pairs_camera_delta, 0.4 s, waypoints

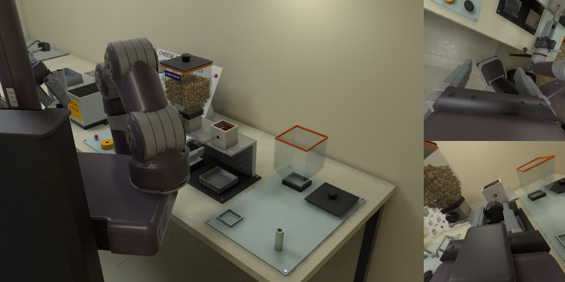R -53 20 1219, 71 -35 61, 68 55 -48, 39. L -453 -116 1159, 43 72 54, 76 4 -65, 94. Base. Camera 792, -2 -87 -49

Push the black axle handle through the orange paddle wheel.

R: position x=+3 y=+0 z=+3 rotation rx=-0.3 ry=-0.2 rz=+0.1 grip=-10 | L: position x=+0 y=+0 z=-1 rotation rx=+0.1 ry=+0.0 rz=+0.0 | base forward=+0 left=+0 turn_left=+0.1
